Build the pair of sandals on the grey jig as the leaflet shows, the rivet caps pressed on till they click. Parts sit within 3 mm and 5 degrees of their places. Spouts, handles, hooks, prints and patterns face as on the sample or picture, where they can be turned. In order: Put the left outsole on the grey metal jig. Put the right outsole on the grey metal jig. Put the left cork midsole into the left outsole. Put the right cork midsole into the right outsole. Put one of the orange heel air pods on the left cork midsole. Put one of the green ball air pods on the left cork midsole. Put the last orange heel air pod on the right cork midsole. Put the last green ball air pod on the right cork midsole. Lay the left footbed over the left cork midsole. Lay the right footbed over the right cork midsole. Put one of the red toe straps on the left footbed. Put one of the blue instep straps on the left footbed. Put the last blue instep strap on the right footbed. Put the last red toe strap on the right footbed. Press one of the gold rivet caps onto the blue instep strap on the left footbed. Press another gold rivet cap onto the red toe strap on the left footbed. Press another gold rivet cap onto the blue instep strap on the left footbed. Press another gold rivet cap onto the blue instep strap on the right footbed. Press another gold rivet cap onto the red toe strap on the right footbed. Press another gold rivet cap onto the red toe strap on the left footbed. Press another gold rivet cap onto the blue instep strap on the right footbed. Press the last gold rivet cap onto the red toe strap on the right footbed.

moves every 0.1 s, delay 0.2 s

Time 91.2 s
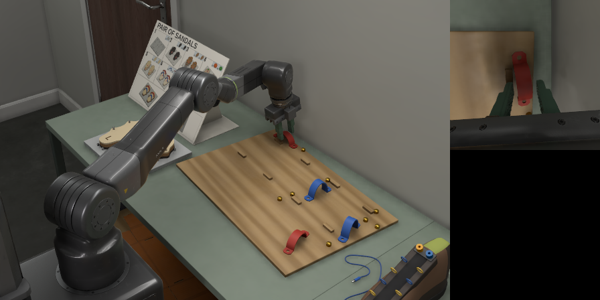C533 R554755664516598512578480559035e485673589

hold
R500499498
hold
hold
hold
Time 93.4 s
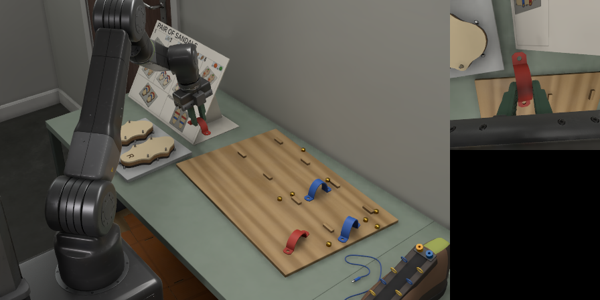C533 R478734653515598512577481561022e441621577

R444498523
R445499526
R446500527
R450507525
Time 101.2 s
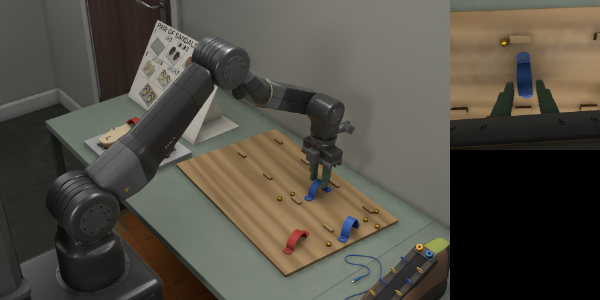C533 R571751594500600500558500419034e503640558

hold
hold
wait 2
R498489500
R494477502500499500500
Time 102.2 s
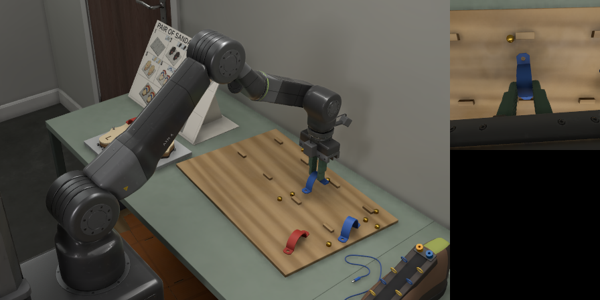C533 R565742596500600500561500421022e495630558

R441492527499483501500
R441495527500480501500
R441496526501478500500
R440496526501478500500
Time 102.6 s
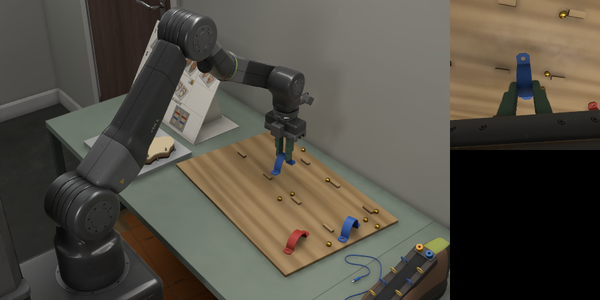C533 R537736609500600500580500440022e480621562

R440496527500479501500
R441497527500479501500
R442496527500478500500
R441496526500478500500
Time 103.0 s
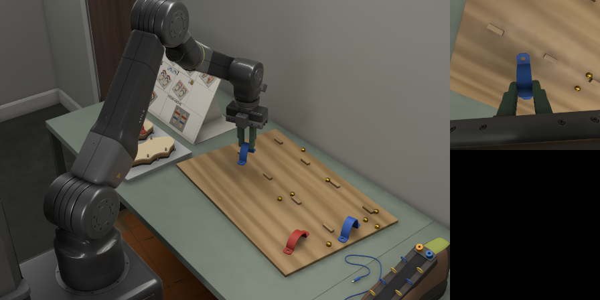C533 R514734620500600500594500465022e465617566

R441496526500478501500
R441497526501478501500
R441497526501479501500
R441496526500479500500
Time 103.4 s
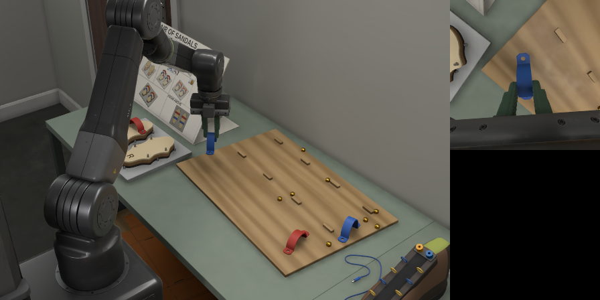C533 R485733633500600500600500502022e451616570

R441496526500478500500
R441496526501478501500
R442496526501479501500
R442497526500480500500
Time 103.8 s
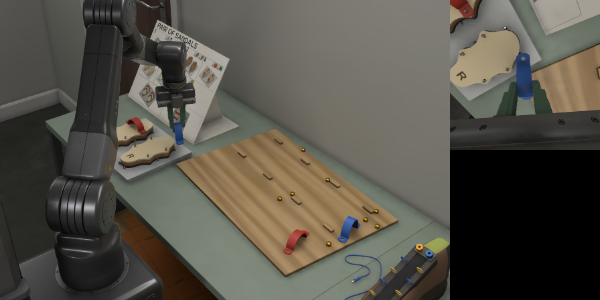C533 R462732644500600500595500531022e437617574

R441497526500482500500
R441498526500485501500
R445503525501490501500
R453509521501494500500
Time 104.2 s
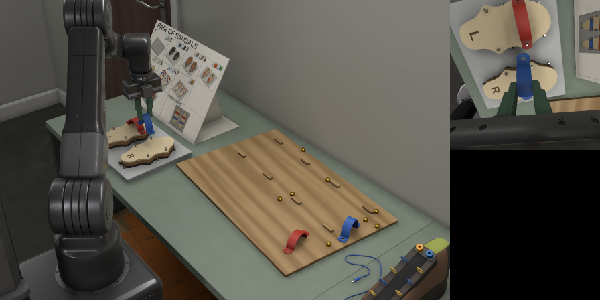C533 R433731657500600500581500559022e424623579

R470516512
R488519504
R498512500
hold
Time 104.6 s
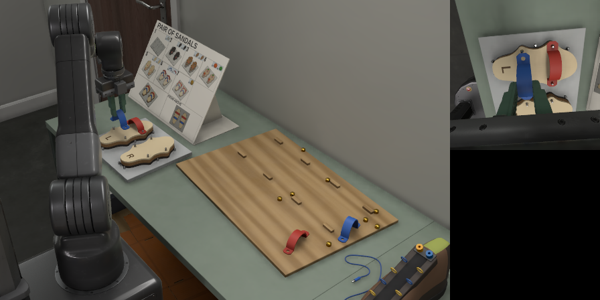C533 R419737664500600500578500563022e416630584

R501499499
hold
hold
R500499499
hold
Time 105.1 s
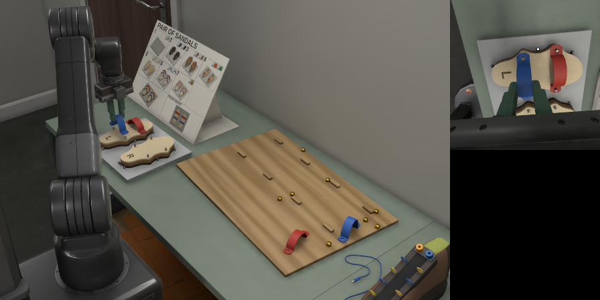C533 R419739664500600500578500563022e416630585

R501499498
hold
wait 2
R499504499
R499509500
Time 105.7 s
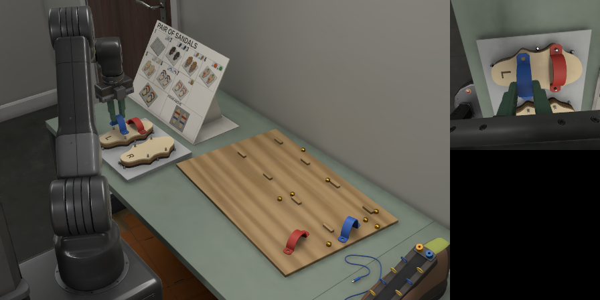C533 R419739664500600500578500563022e416630585

R499510500
R500507500
R500506499
R500505499500500500512
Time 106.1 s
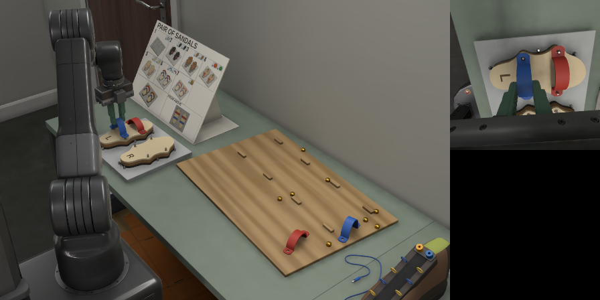C533 R419743664500600500578500563022e416633586

hold
hold
R500499499
hold
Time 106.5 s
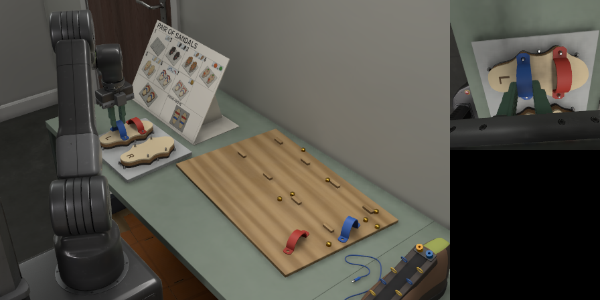C533 R419744664500600500578500563034e416633587

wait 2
R502486498
R507475494
R523476483500501500500
R539484472500503500500
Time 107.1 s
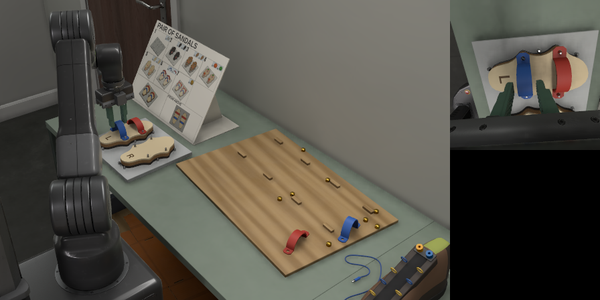C533 R420739663500600500578500563034e417630585

R549491466500506501500
R553497464500508500500
R554499463500510500500
R554499462499512500500
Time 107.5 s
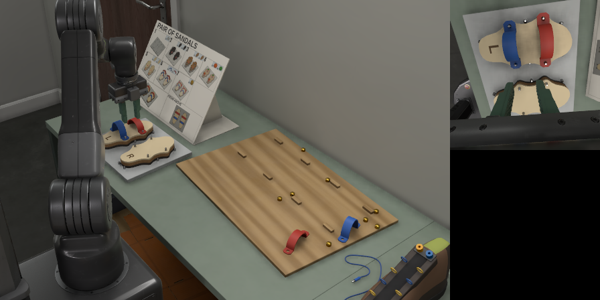C533 R440735650499600500583500556034e427620577

R554500462499514500500
R554500463500515499500
R554499463500515499500
R554500462500515500500
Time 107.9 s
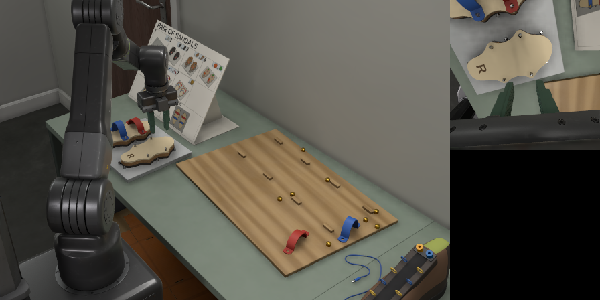C533 R461735636499600500591501541034e440613570

R553500462500515500500
R553500463499515499500
R554499463499515499500
R554499463500515500500
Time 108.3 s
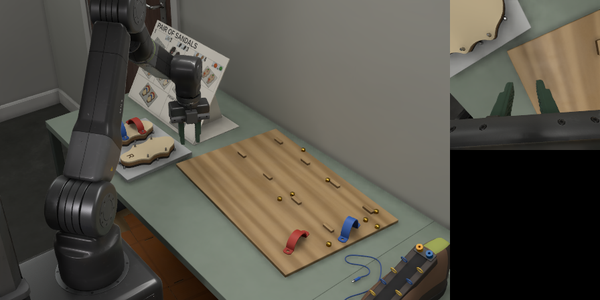C533 R485735620499600501598501519034e453610564

R554499462500515500500
R554500462500515499500
R554500463500515499500
R554500463499515499500
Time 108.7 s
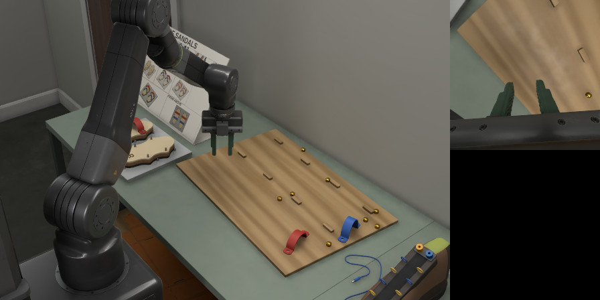C533 R509735604499600500600501496034e466610557

R554500463499515500500
R553500463500515500500
R553500463500515499500
R553500463500514499500
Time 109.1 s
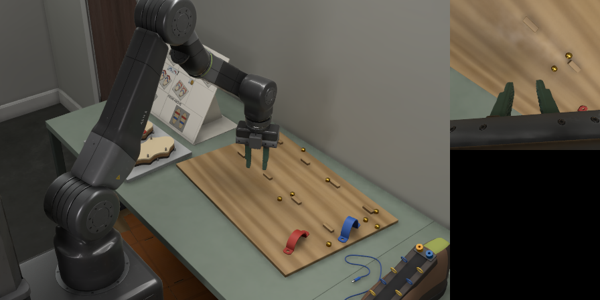C533 R533736588499600500596501473034e480613550

R553499463500514499500
R554500463500514500500
R554500463500512500500
R553501463499510499500
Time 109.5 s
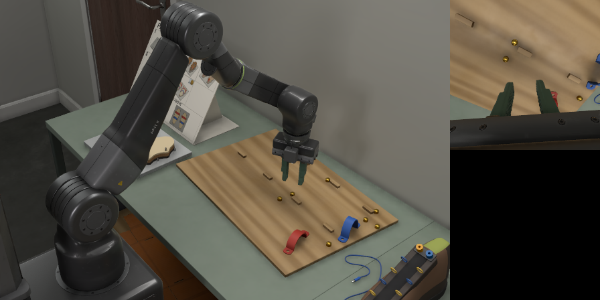C533 R556736572499600501588501453034e494618543

R551505464499508499500
R547510467500505500500
R533516477
R516518489500501499500
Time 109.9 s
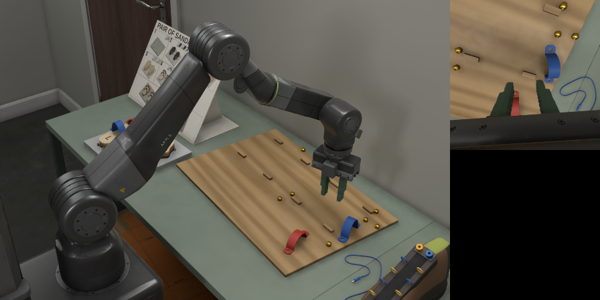C533 R580738557499600500581501441034e508628536

R504511497
R500503499
hold
hold
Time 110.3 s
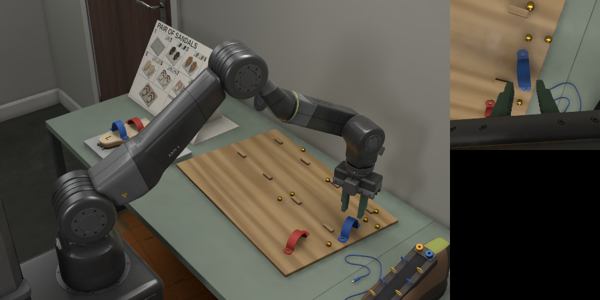C533 R587744552499600500580501440034e512633535

hold
hold
R498499501
R497499502
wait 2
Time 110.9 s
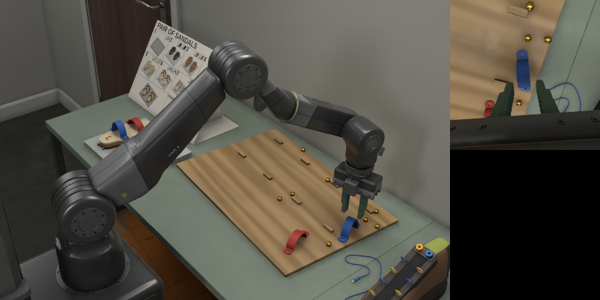C533 R587744552500600500580500440034e512633535

hold
R499509500
R499518500
R499518500
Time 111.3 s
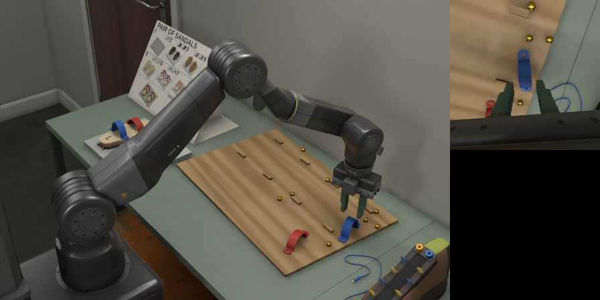C533 R587744552500600500580500440034e512633536

R499511500500500499466
R499506500
hold
hold
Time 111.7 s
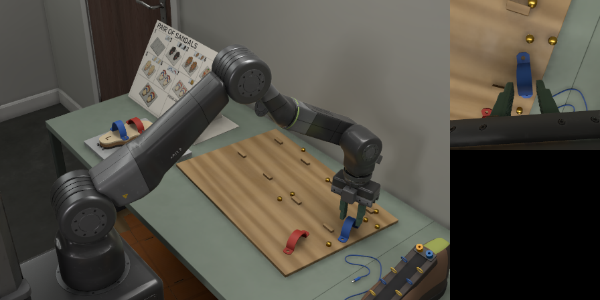C533 R587751552500600500580500440034e514636537

R499499500
hold
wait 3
R497488501
R493476504500499500500
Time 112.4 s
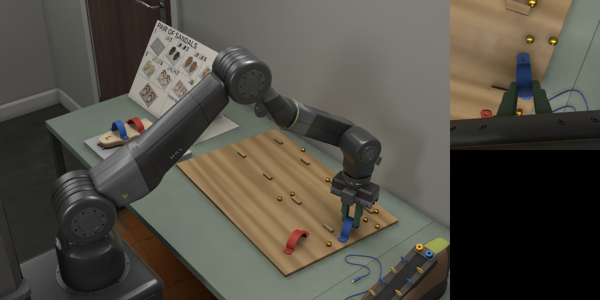C533 R587751552500600500580500440022e514637537

R478469513500497500500
R460470522500495500500
R449476529499492500500
R445485532499489501500
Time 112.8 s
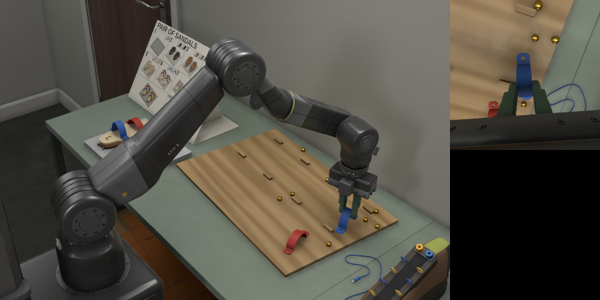C533 R578740558501600500582500443022e505626538

R443492533500486501500
R443495532501484500500
R442496532500483500500
R442496533500482501500
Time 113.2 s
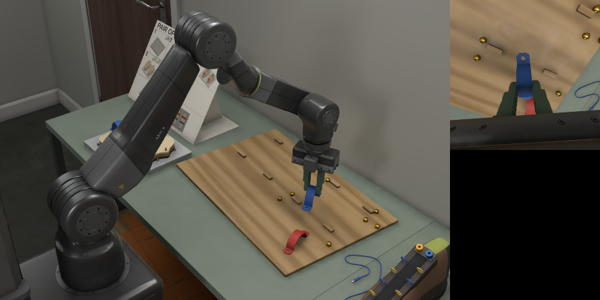C533 R556736570500600500591500458022e490615544

R443497533500482501500
R443497533500483501500
R443496533501483501500
R443496532501482500500
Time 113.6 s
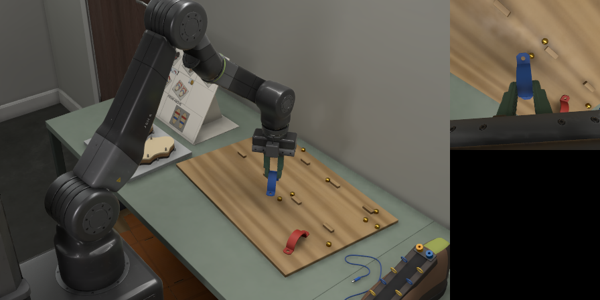C533 R531735585500600499599500484022e475610550

R443497532501482500500
R443497533500483501500
R444496533500483501500
R443496532500482500500
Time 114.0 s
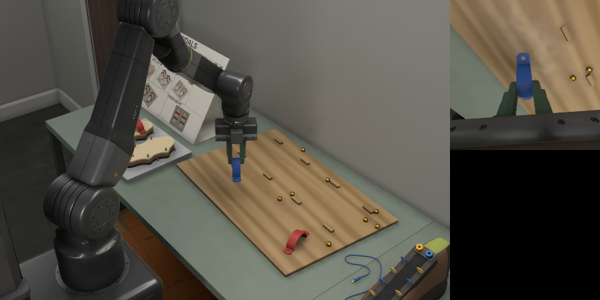C533 R506734599500600500599500511022e460607555

R443497532501482500500
R443497532501483501500
R444496532500483501500
R444496532500483501500
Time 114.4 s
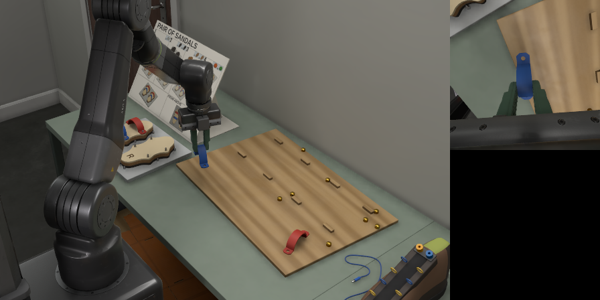C533 R481732614500600500593500537022e447606560

R444497533501485501500
R444498532501488500500
R447503530501492500500
R454509525500495501500
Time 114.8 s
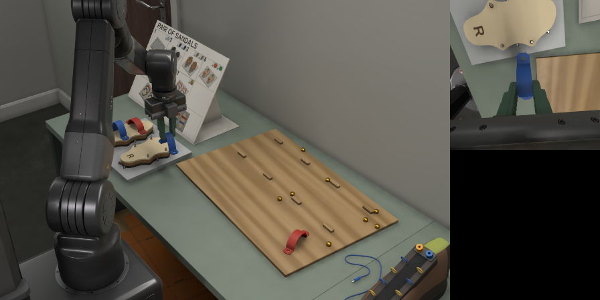C533 R457731628500600500582500558022e434609565

R471516515
R488519506
R498513501
hold
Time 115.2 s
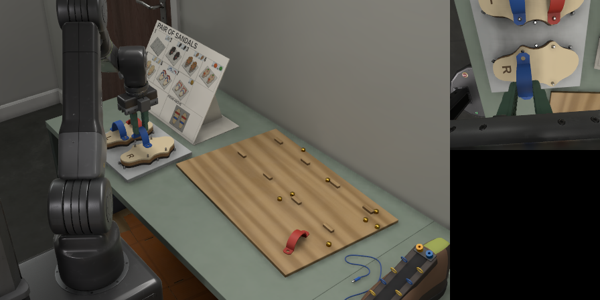C533 R440736638500600499578501563022e427615572

hold
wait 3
R501499498
R502499498
hold
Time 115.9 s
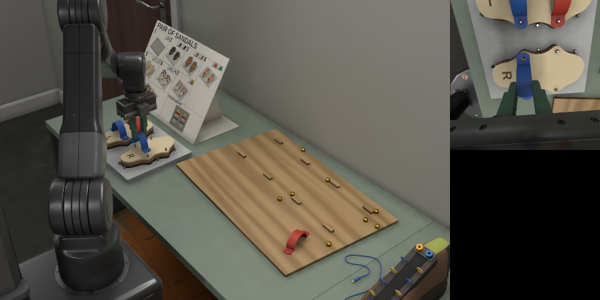C533 R440739638499600500578501563022e427615573

hold
hold
R500504499
R500509499500500499500
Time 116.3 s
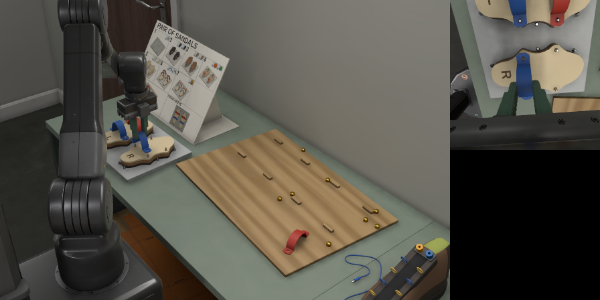C533 R440739638499600500578501563022e427615573

R499510499
R499508499
R500506499
R500504499500500500512
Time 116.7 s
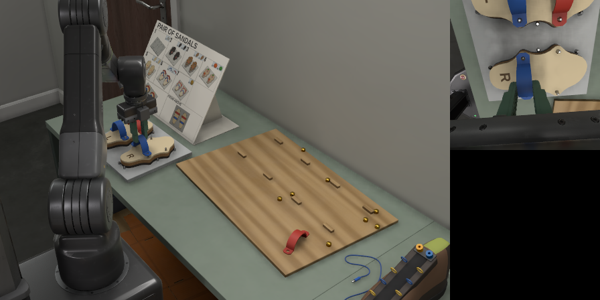C533 R440743638500600500578500563022e427617575

R500502499
hold
hold
hold
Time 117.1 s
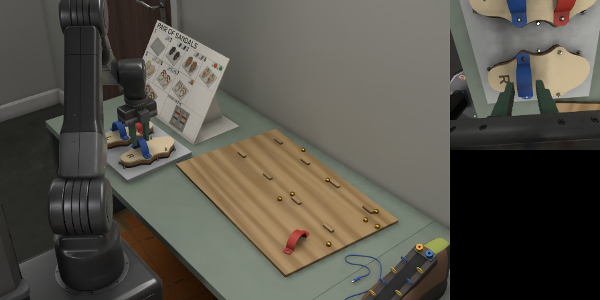C533 R440744638500600500578500563034e427618576

hold
R500487499
R503475496
R515474485501502500500
R529481473500504500500
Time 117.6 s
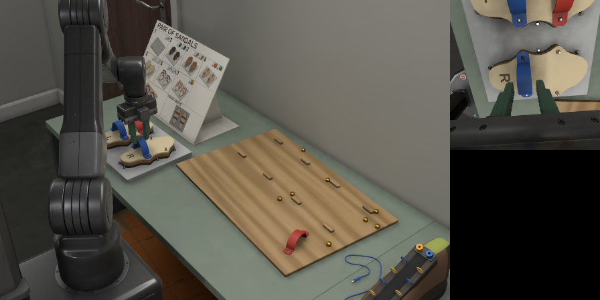C533 R441739638500600500578500563034e427615573

R540490465500507500500
R545497461500510500500
R546500459500514500500
R546500458500518500500
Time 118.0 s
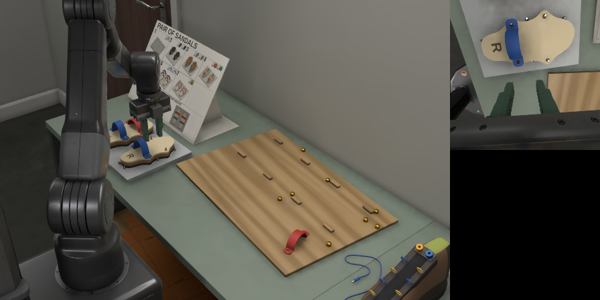C533 R457734624500600500584500554034e436608564

R547501458500519500500
R547501458500519500500
R547501458499519500500
R547501458499519499500
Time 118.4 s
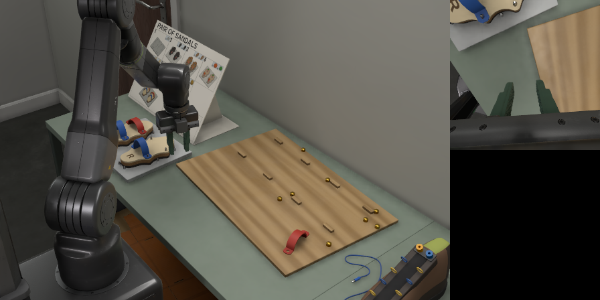C533 R480735604499600501597501526034e447604556

R547501458500519499500
R546501458500519500500
R547501459500519500500
R547501459499520499500
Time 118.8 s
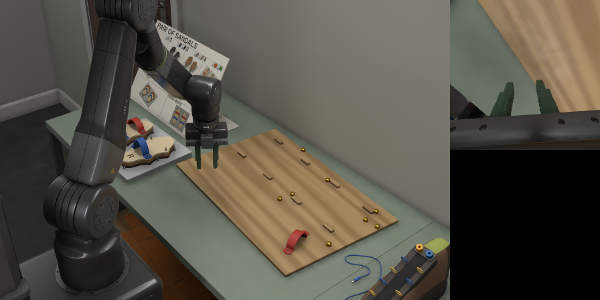C533 R500736586499600501600501497034e459602549

R546501458499520499500
R546501459500519500500
R547501459500519500500
R547501459499519499500
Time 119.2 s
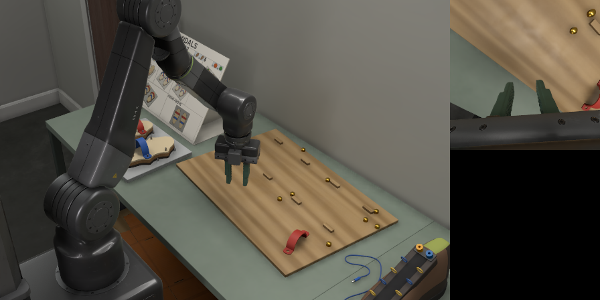C533 R518736570499600501596501471034e471603542

R546502459499517499500
R546504459500515499500
R544511461500512500500
R539518465500508500500
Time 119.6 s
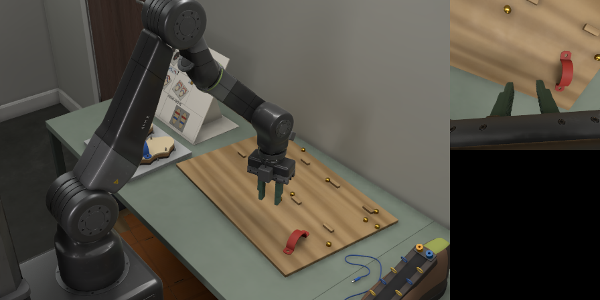C533 R539738553499600501585501447034e484607534

R526521477
R511520489499501499500
R502512497
hold
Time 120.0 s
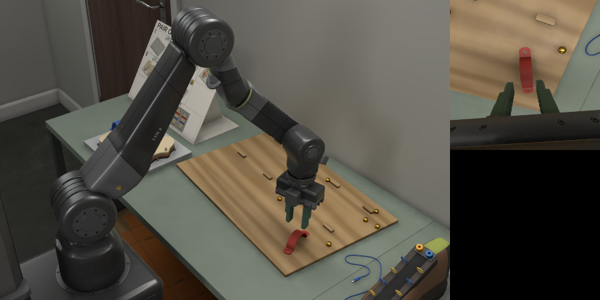C533 R551747542499600500580501441034e496614531

hold
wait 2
R499500501
R498500501
hold
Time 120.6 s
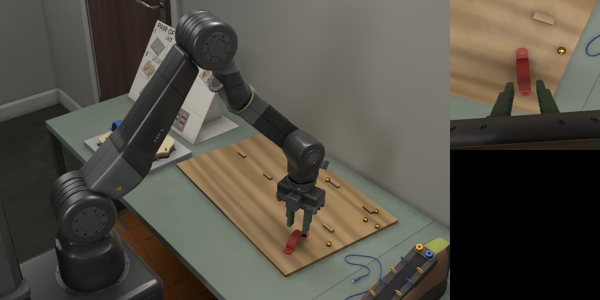C533 R551747542500600500581500441034e496615532

hold
hold
R499509500
R499518501
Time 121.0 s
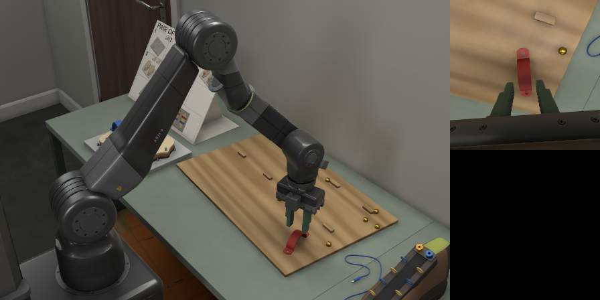C533 R551747542500600500581500441034e496615532

R499518501
R499512500500500499466
R499506499
hold
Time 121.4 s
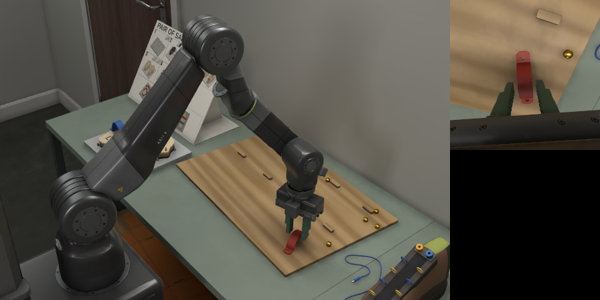C533 R551755543500600500581500441034e500619534

R499500500
R499500500
hold
hold
hold
